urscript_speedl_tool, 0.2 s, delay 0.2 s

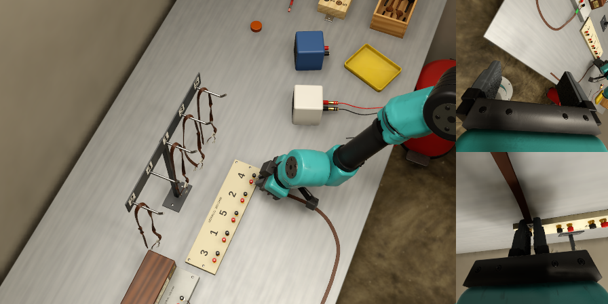R 52 1411 637, -46 86 21, -42 0 -91, 9. L 122 1251 64, -47 81 36, -1 -41 91, 94. Camera 1439, -3 89 46, 100 3 0

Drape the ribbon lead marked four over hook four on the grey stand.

speedl(in_tool([0.019, -0.001, -0.010, 0.00, 0.00, 0.00]), a=5) # right
rq_move(255) # right
speedl(in_tool([0.000, 0.000, 0.000, 0.00, 0.00, 0.00]), a=5) # left
rq_move(0) # left
